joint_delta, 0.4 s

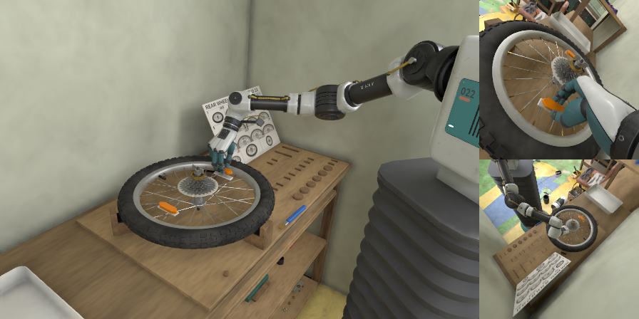R joints 15 57 61 89 -73 -70, 400 -577 908, 1 1 -100, 77 64 1, 16, tips 16 30 124, 23 61 126, 7 61 125, -10 43 55, -22 42 51. Torso joints 444. Base. Camera 647 454 1477, -25 -86 -45, -96 26 4

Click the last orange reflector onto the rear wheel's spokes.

R522478466475493474485t503526491i498484494m499489495r500500500l500500500 B500500500
